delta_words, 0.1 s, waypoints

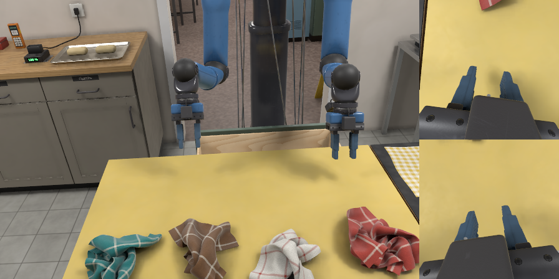R -106 626 957, -1 87 -50, -100 0 1, 40. L 345 656 899, -3 92 -39, -100 -2 1, 40. Base. Camera 1547, -4 54 84, 100 7 0

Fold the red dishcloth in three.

R down 1 tipaway 1 L right 15 down 17 near 65 ccw 1 tipright 1 B500499500
